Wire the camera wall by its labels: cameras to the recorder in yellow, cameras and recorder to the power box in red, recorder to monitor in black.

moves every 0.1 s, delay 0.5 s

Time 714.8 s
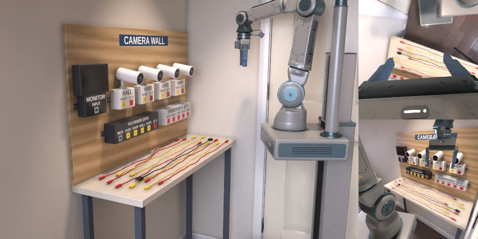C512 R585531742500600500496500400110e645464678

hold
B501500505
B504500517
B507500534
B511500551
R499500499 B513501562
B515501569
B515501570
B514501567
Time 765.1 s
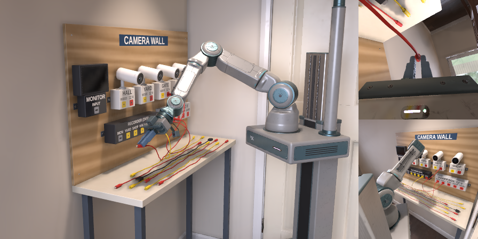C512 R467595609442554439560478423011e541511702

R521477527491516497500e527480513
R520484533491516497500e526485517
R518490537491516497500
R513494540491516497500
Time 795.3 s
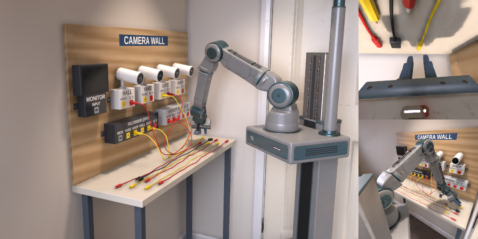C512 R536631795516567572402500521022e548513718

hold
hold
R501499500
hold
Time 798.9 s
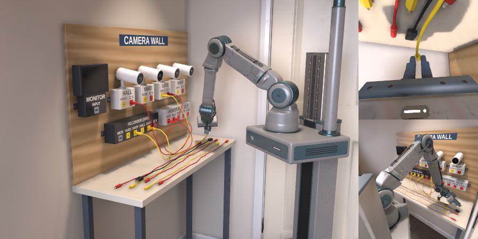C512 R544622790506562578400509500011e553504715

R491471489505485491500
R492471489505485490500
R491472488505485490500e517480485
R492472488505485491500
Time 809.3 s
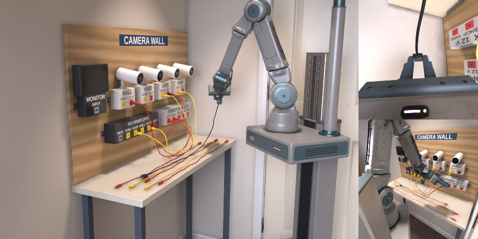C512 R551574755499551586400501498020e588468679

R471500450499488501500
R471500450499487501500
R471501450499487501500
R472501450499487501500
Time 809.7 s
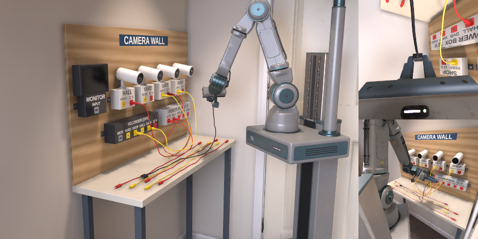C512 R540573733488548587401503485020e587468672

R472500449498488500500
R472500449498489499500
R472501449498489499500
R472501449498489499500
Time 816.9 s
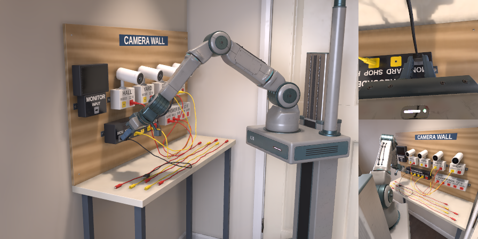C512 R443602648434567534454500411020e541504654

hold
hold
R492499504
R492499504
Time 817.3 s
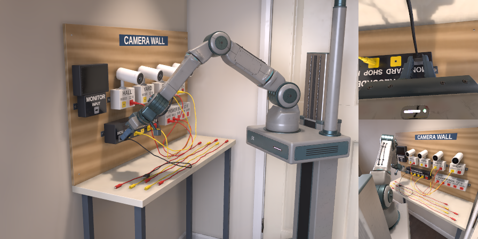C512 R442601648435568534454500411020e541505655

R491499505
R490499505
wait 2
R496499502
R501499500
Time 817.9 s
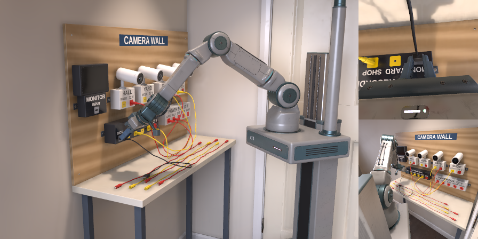C512 R442602648434567534454500411020e541505655

R502499499
hold
hold
R502499499501500500510
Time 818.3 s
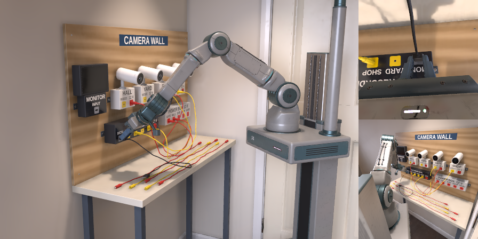C512 R442602648434567534454500411020e541505655

R502499499501500500509
R501499499500500500500
hold
R500500502
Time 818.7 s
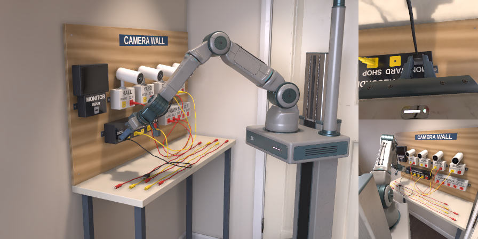C512 R442602648433566534454500411020e541504654

R500500501
hold
hold
R515495492
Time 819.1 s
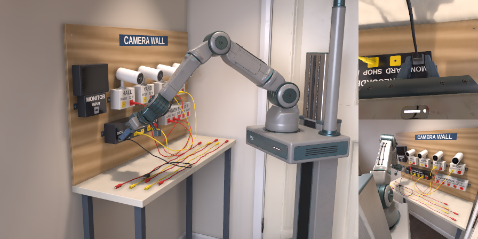C512 R442601648433566534455500411029e542504654

R529490482500499500500
R532490473500493500500
R526496468500487500500
R517503467500483500500e508491499
R510508466500482500500
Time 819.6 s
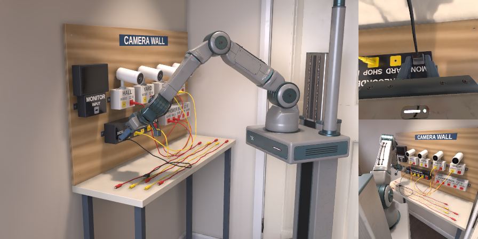C512 R443601648433566534454500411029e543502653

R503512469500482499500
R499516470500481499500
R496518472500481500500
R494518474499482500500
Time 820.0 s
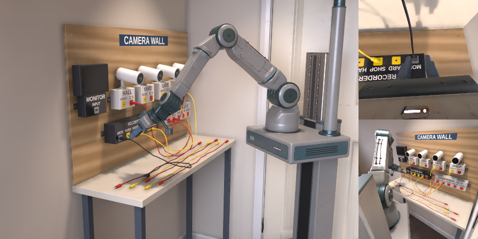C512 R455598636429566525467500406029e549496651

R494518475499482500500
R494519477500482500500
R495521476500481500500
R496521476499481500500
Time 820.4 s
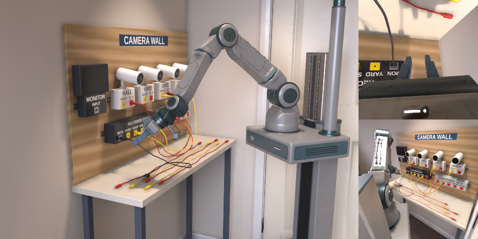C512 R456604622425566505494501400029e546499651

R498522477499482500500e481527522
R499524478500482499500e481530522
R494525482500481499500e481534524
R487524490499482500500e481538526
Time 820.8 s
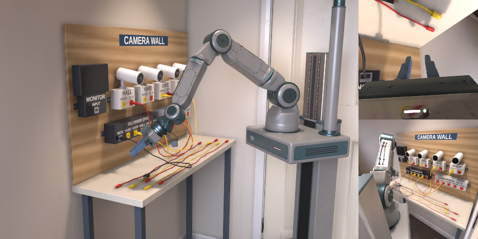C512 R454612612427567485521501402029e539507655

R480519502499487500500e485534525
R477512509500492500500
R484505508500496500500
hold
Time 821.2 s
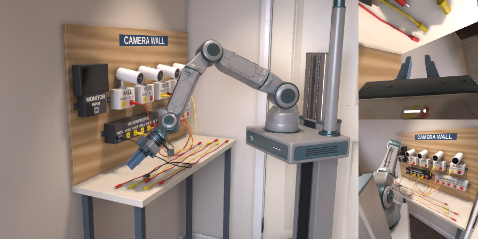C512 R453622602434567466547500411029e531519664

hold
hold
R496509497500502501500
R493517495500503501500
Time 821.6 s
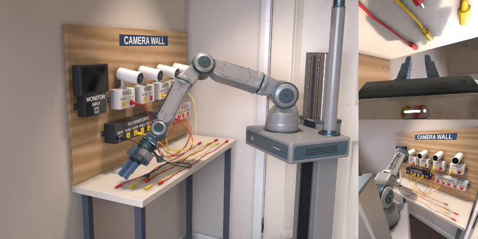C512 R445630603441567455561500421029e527530671

R495520495500502500500
R497515499
R500509500
hold
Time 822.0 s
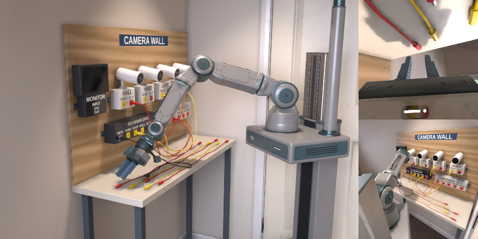C512 R444630603441567455561500421029e526532671

hold
R500500500500501500471
R500500500
R500500500500500500500
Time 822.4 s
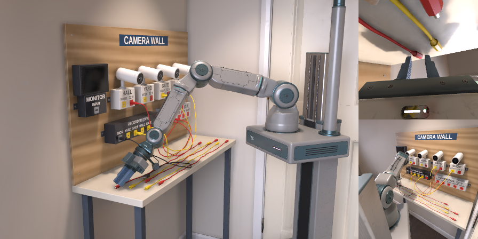C512 R442637602440567456559500419029e525538669

R500500501
hold
hold
hold
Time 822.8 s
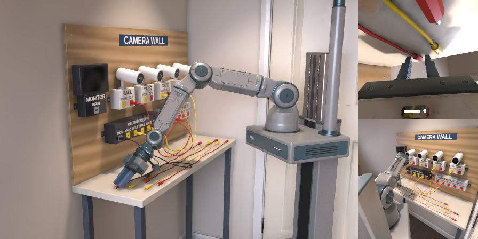C512 R442638601439567457558500419014e525537668

R512486496
R524471492
R531460491
R533458492
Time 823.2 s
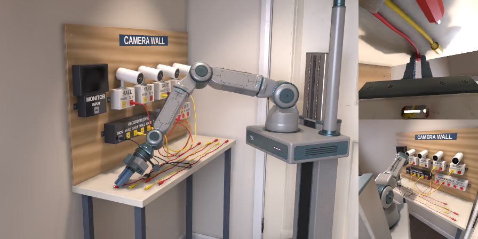C512 R442638602440567456559500419011e525537669

R528453496
R521447499500502500500
R517445500500506500500
R516446500500509499500
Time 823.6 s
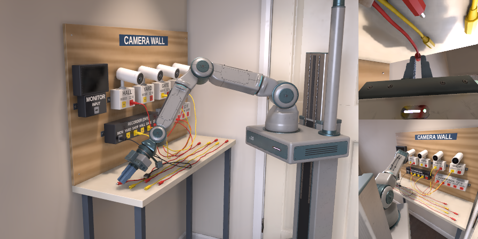C512 R449630599440567456559500419011e529525668

R517446503500511500500e545452476
R518447507500512500500e550455475
R521451517500513500500e553458479
R524458527501514500500e553463486
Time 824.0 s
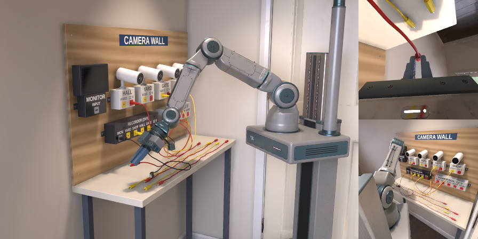C512 R460609598438567458557500418011e540503664

R527471540501514500500e546471498
R527484548500514500500
R526493553500515499500
R525498555500516499500
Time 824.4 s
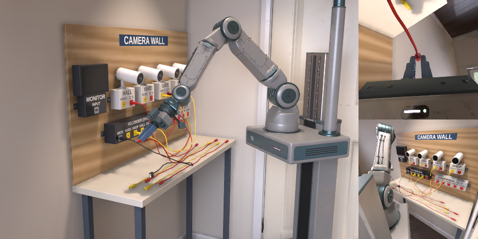C512 R468586600433566468543500410011e561484655

R525501555500515500500
R525502555501515500500
R526501555501515500500
R526500554500515500500
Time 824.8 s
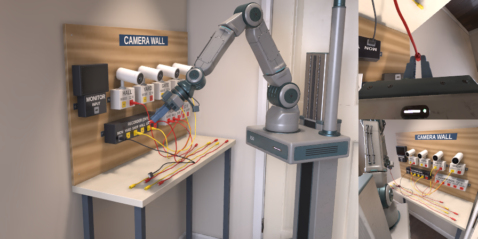C512 R479575617427566482524500403011e578473657

R526502554500515500500
R526506554500515499500
R525513552501515497500
R525522549501515495500
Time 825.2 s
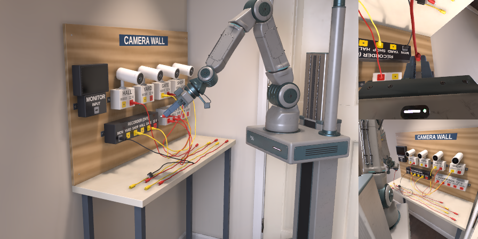C512 R490575641425567499501500400011e588468663

R523532544501516493500
R520539540502517492500
R511542538502515495500
R500540537501510499500
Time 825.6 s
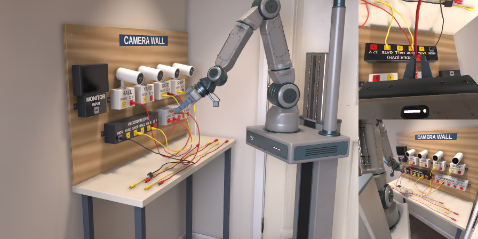C512 R502577664428567515479500402011e595466667

R483531537500503506500e452523523
R467519535499497510500e459523533
R456509532499496508500e471519529
R452502529
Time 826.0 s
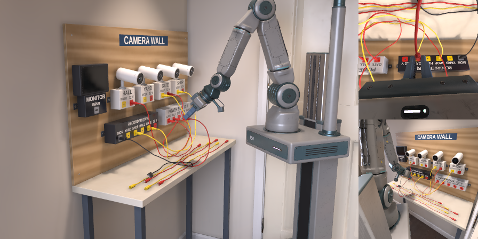C512 R511591682440573532457505410011e582470667

R457500525
R466499520
R480499512
R493499504500500501500
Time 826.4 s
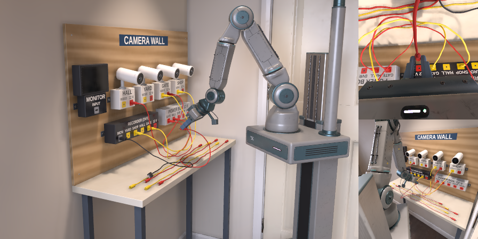C512 R502603698436568534454501411011e564480677

hold
hold
R499499500
R493497503
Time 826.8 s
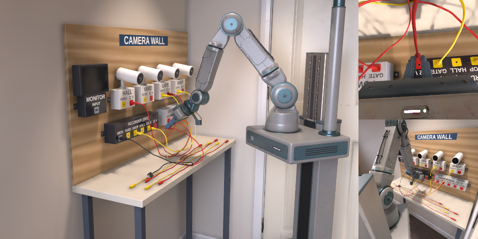C512 R485603708434567534454500411011e559484681

R488496506500499500500
R487498507
R489499506
R491500504
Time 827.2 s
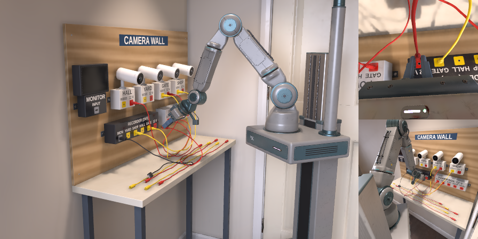C512 R484603709434567534454500411011e559484681

R492500504
R492500504
R491499504
R490499504
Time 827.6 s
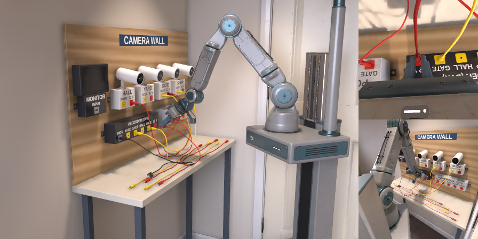C512 R480602711433567533455500411011e558485682

R489499505
R490499505
hold
R493498503
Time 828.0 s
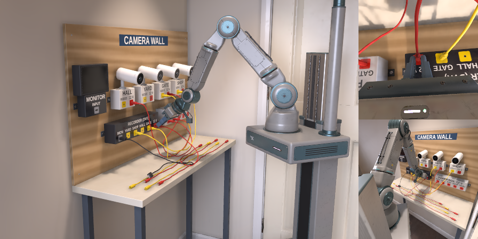C512 R476602713434567533455500411011e557486683

hold
hold
hold
hold
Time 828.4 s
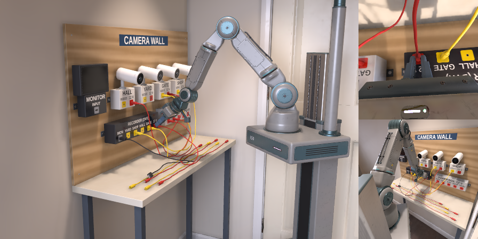C512 R475602714434568533455500411011e556487683

R497499501
R501499499
R502499499
hold
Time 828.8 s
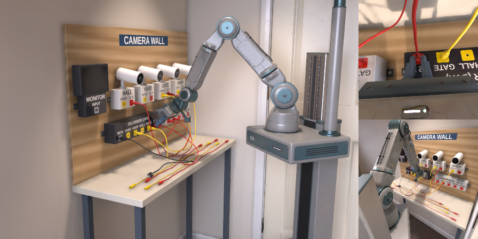C512 R475602714435568533455500411011e556487683

hold
R501499499500500500530
hold
hold
hold
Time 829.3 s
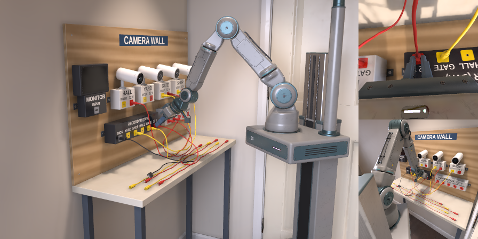C512 R475602714433567533455500411011e556486683

hold
hold
R517494493
R535489486500500499500
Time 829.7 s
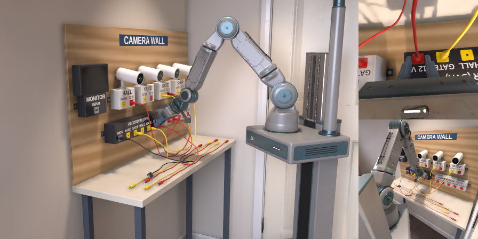C512 R475602713433567533455500411041e557486683

R548487485498504497500
R554492489497508494500
R557496496496511493500
R558498503496513493500
R556501515495514492500
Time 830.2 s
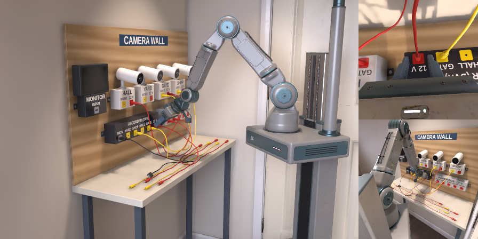C512 R480600711434567533455500411041e561482681

R552505526495514492500
R544508537496515493500
R538510544497515495500
R534512547498515497500e497504523
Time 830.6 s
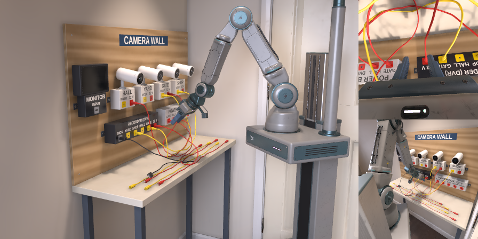C512 R503597708443573537445500417041e574474675

R533512548500515499500e494506527
R531514547502515501500
R528519545505515502500
R521530538507514504500
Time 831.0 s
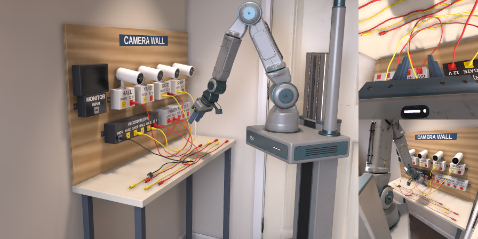C512 R523599720459581542429501430041e579472679

R512540529509512505500
R499546517509511506500
R486545509509509505500
R475533505507507503500e459544504
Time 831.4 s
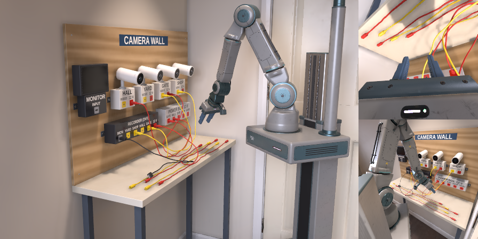C512 R537605740470581551415501447041e574476691

R471519505505505502500
R480508503
hold
hold
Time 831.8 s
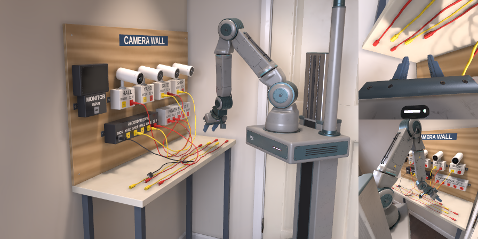C512 R540622751475572565407500464041e553496703

hold
R500501500500501500487
R500506503500506500500
R500512505500511500500
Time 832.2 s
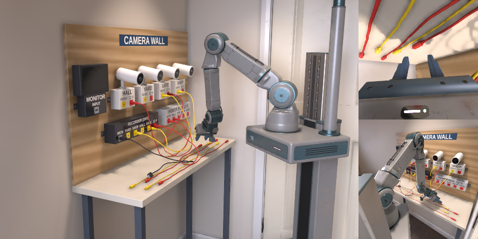C512 R531630753477567571405500469041e546503702

R500516504500511500500
R500516502500508500500
R500510502
R498504502
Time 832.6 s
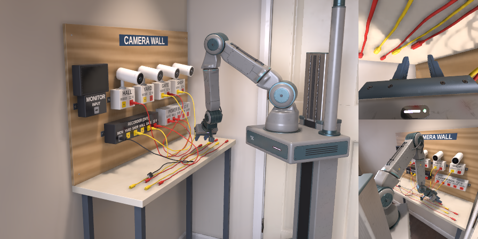C512 R531630753478567571404500471028e545504701

R496500502
R494500503
R496502502
R500503500
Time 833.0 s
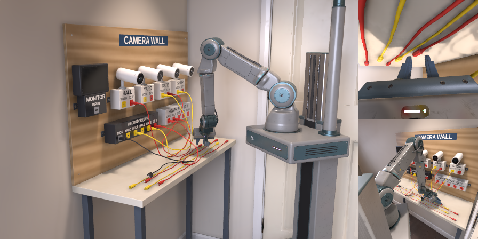C512 R531637755488567573401500484028e541511701

R502502499
hold
hold
R500500500500501500472
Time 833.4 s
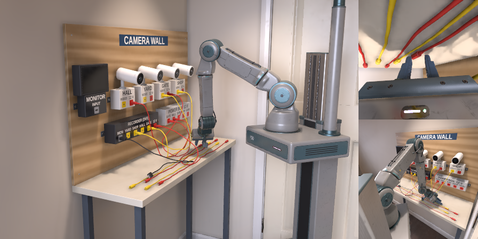C512 R529637756488567573401500484028e540511701

hold
hold
hold
hold
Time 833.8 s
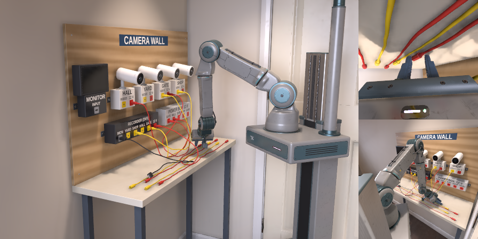C512 R530638756488567573401500484028e540512701

hold
R500483501500498500500
R500467502500496500500
R500464505500490500500
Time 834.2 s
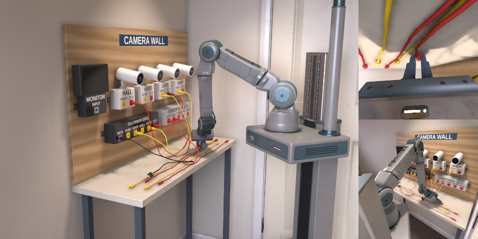C512 R530638756489567573401500485011e540512701

R500471508500484500500
R500476512500482500500e530476519
R500479513500481500500
R500482514500481500500
